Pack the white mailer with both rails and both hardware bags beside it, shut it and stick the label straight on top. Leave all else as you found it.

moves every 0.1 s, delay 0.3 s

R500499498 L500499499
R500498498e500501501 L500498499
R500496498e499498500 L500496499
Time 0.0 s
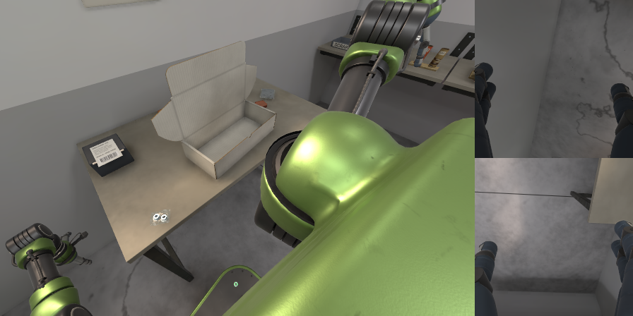C548 R632552409500600500423500564126t500425646i512574647m488574647e575523350 L334700297463588530568548444126t500575645i512426647m488426647e409633235 E450548

R499493498e499492500 L500492499e500492501
R499488497e499489500 L500489499e500489501
R500484498e500486501 L500484499e500484501
R500480498e500482501 L501480499e500480501
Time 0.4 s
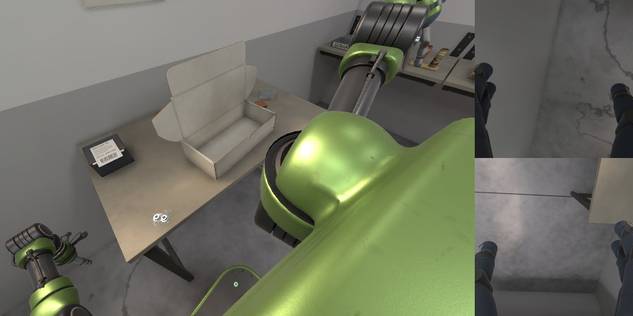C548 R632552409500600500423500564126t500425646i512574647m488574647e575524350 L334700297463588530568548444126t500575645i512426647m488426647e409633235 E450548

R500476498e500478501 L501476499e500475501
R500472498e501478502 L501473499e500473501
R500469498e502482504 L500469500e499471501
R500466498e503487506 L500466500e500472501
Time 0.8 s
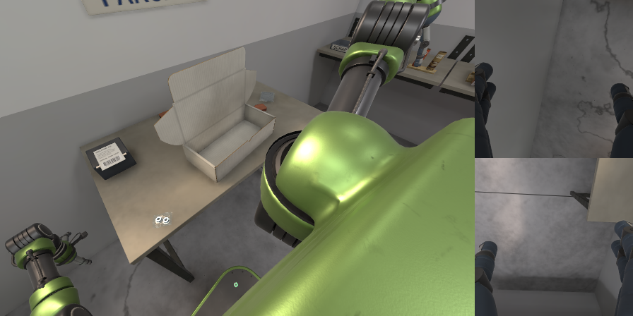C548 R632552409500600500423500564126t500425646i512574647m488574647e575524350 L334700297463588530568548444126t500575645i512426647m488426647e409633235 E450548

R500467498e502483505 L500466500e499471501
R500468498e501477502 L500468499e500471501
R500470498e500473501 L500470499e499471501
R500469497e500472501 L500470499e499471501
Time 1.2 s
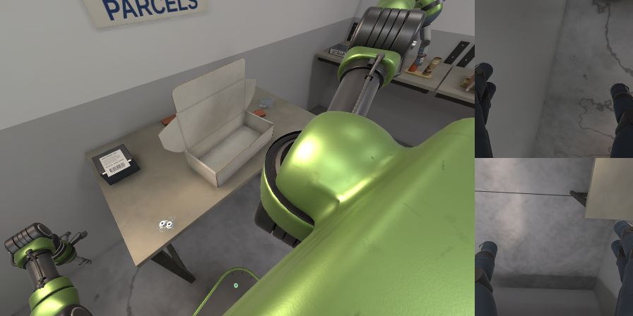C548 R632551409500600500423500564126t500425646i512574647m488574647e576527352 L334699297463588530568548444126t500575645i512426647m488426647e409633235 E450548

R500469498e500472501 L500470499e499471501
R500470498e499471500 L500470499e499471501
R500471498e499471500 L500471499e499471501
R500471498e499471500 L500471499e499471501
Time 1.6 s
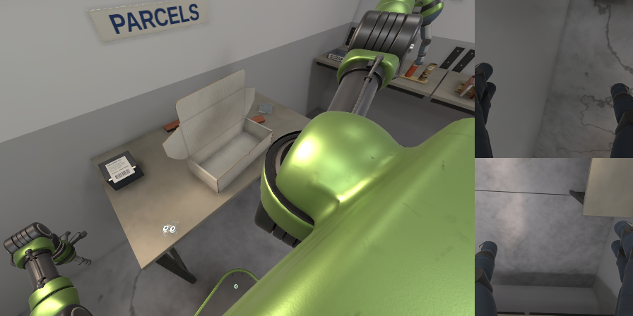C548 R632550409500600500423500564126t500425646i512574647m488574647e576527352 L334699297463588530568548444126t500575645i512426647m488426647e409633235 E450548

R500470498e499472501 L500470499e499471501
R500469498e499472501 L500470499e499471501
R499469498e499472501 L500469499e500471501
R499469498e499472501 L500469499e500471501
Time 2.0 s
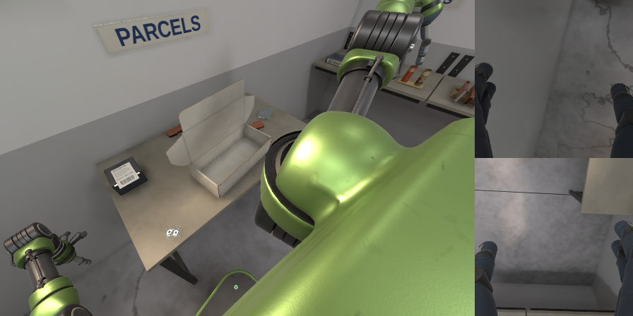C548 R632551409500600500423500564126t500425646i512574647m488574647e576527352 L334699297463588530568548444126t500575645i512426647m488426647e409633234 E450548

R500469498e499472501 L500469499e500471501
R500471497e500472500 L500471499e499471501
R500471497e500473500 L500471499e499471501
R500470497e500473501 L500470499e499471501
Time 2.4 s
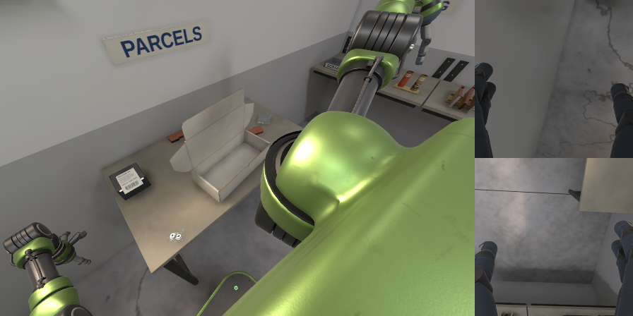C548 R632550409500600500423500564126t500425646i512574647m488574647e576527352 L334699297463588530568548444126t500575645i512426647m488426647e409633234 E450548

R500471498e499471500 L500471499e499471501
R500471498e499471500 L500471499e500471501
R500471498e499471500 L500471499e500471501
R500470498e499472501 L500470499e500471501
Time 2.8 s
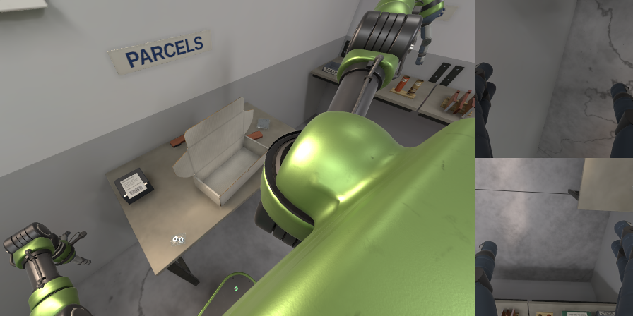C548 R632550409500600500423500564126t500425646i512574647m488574647e576528352 L334699297463588530568548444126t500575645i512426647m488426647e409633234 E450548

R500468497e499472501 L501469499e500471501
R500469497e499472501 L501470499e500471501
R500470497e499471500 L500471499e499470501
R500471498e499471500 L500471498e499470501
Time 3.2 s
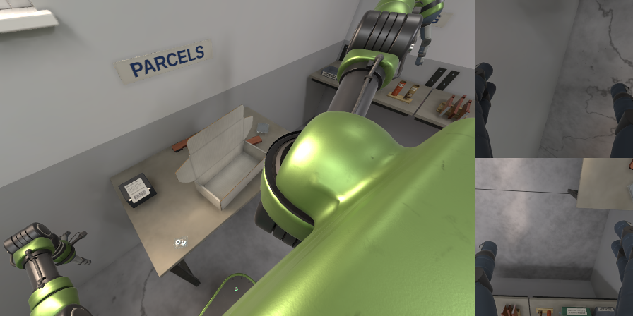C548 R632551409500600500423500564126t500425646i512574647m488574647e576527352 L334699297463588530568548444126t500575645i512426647m488426647e409633234 E450548

R499471498e499471500 L500470498e499470501
R499469498e499472501 L500469498e499471501
R500469497e499473501 L500469499e499470501
R500469497e500472501 L500470499e499470501
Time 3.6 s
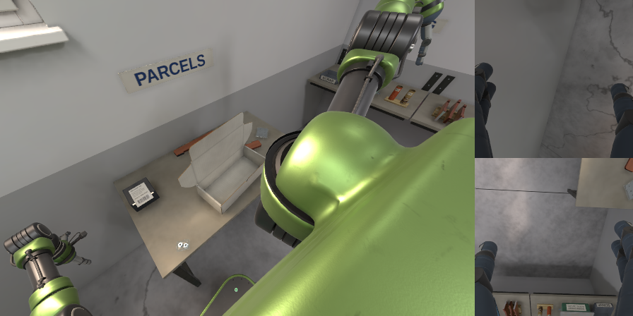C548 R632551409500600500423500564126t500425646i512574647m488574647e576527352 L334699297463588530568548444126t500575645i512426647m488426647e409633234 E450548

R500470497e499472500 L500470499e499470501
R500471497e499471500 L500471499e499470501
R500472497e499469500 L500472499e499470501
R500475497e497464497 L500475499e499470501
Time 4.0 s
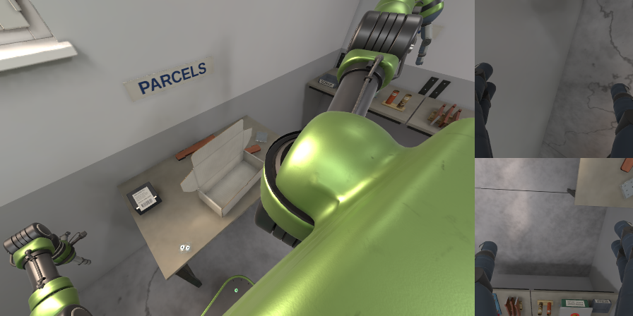C548 R632551409500600500423500564126t500425646i512574647m488574647e576527352 L334699297463588530568548444126t500575645i512426647m488426647e409633234 E450548

R500478497e496461495 L501478499e499472501
R499482497e497469497 L501482498e499478501
R499486497e498481499 L500486498e499484501
R499491497e499492501 L500491498e499490501
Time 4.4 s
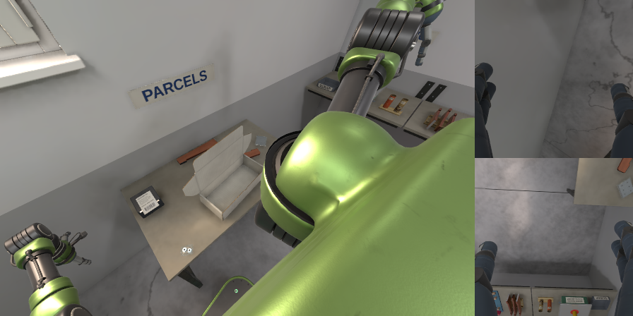C548 R632552409500600500423500564126t500425646i512574647m488574647e575525351 L334700297463588530568548444126t500575645i512426647m488426647e409633234 E450548

Re500498501
hold
R500498497
hold
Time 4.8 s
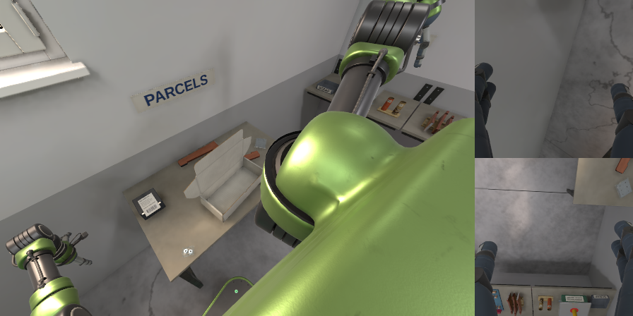C548 R632552409500600500423500564126t500425646i512574647m488574647e575523350 L334701297463588530568548444126t500575645i512426647m488426647e409633234 E450548

hold
hold
hold
R499497497e499496500 L500496499
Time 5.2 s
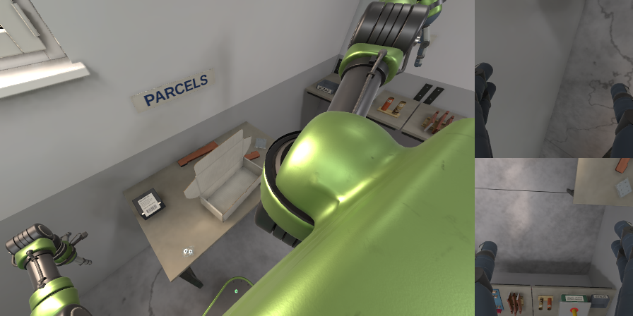C548 R632552409500600500423500564126t500425646i512574647m488574647e575524350 L334700296463588530568548444126t500575645i512426647m488426647e409633234 E450548

R499492497e499490500 L500491499e499490501
R499483497e499483500 L500483499e499482501
R500475497e501485504 L501475499e500477501
R500467497e503490507 L501467498e500473501
R500466497e503487506 L501465498e500472501
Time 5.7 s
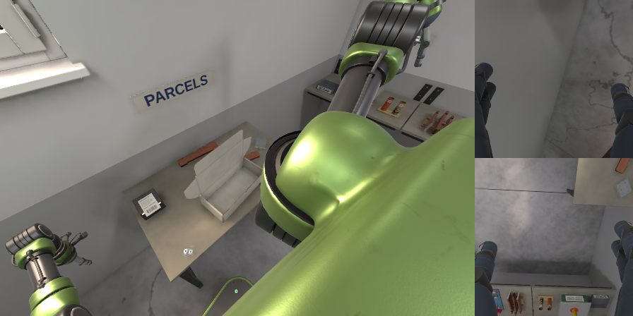C548 R632552409500600500423500564126t500425646i512574647m488574647e575523350 L334700296463588530568548444126t500575645i512426647m488426647e409632234 E450548

R500467497e501481504 L500466498e499470501
R500471497e500474501 L500470499e499470501
R499471497e499472501 L500472499e499470502
R499471497e499472500 L500471499e499470501
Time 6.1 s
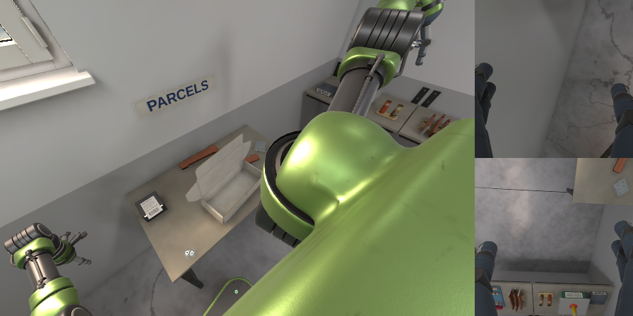C548 R632550409500600500423500564126t500425646i512574647m488574647e576526352 L335699296463588530568548444126t500575645i512426647m488426647e410632234 E450548

R499469497e499472501 L500470499e499470501
R500471497e499471500 L500471498e499470501
R500475497e497461497 L500475498e499470502
R500483497e496464495 L500483498e499476502
